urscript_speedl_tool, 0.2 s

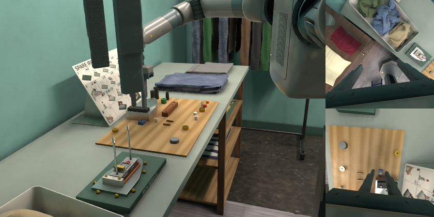R -118 456 1268, 0 100 0, -90 0 43, 39. L -66 95 400, 0 100 0, -41 0 91, 128. Base. Camera 565, -2 35 94, 100 4 0

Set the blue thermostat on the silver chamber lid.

speedl(in_tool([-0.057, 0.021, 0.022, 0.00, 0.00, 0.00]), a=5) # right
rq_move(178) # right
speedl(in_tool([0.000, 0.000, 0.000, 0.00, 0.00, 0.00]), a=5) # left
rq_move(0) # left
set_base([0.000, 0.000, 0.00])
